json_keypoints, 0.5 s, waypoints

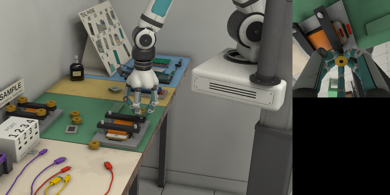R 328 228 79, 0 0 -100, -87 -49 0, 28, tips 0 -22 146, 22 -7 146, 13 18 146, -13 18 145, -21 -7 146. Base. Camera -335 1358 654, 46 -80 -37, -86 -51 3
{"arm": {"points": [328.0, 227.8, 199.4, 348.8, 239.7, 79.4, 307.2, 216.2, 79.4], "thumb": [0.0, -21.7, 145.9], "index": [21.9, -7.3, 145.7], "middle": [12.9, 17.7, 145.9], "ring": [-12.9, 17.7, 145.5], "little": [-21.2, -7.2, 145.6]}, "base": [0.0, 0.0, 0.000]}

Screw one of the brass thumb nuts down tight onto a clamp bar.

{"arm": {"points": [328.8, 228.0, 188.4, 343.1, 236.2, 68.4, 314.5, 220.1, 68.4], "thumb": [0.0, -15.5, 142.9], "index": [11.9, -5.0, 140.7], "middle": [6.8, 8.9, 140.9], "ring": [-6.1, 11.6, 141.5], "little": [-11.2, -5.9, 140.7]}, "base": [-0.2, 0.0, 0.000]}
